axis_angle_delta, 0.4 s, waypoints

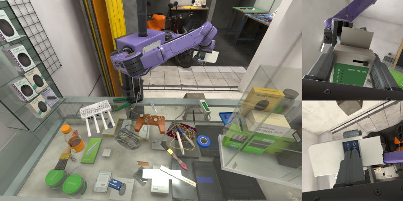R 471 44 1272, -16 69 -71, -97 -22 0, 0. L 463 62 1254, 20 -86 46, 10 -45 -89, 63. Base. Camera 716 -752 1608, -46 58 -67, 79 62 -1

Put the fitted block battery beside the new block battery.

right position: -0.3 0.9 0.1; rotation: 0.76 0.58 0.28 0.1; gripper: 0.5
left position: 0.0 -0.1 0.1; rotation: 0.37 -0.77 -0.52 0.1; gripper: 5.3
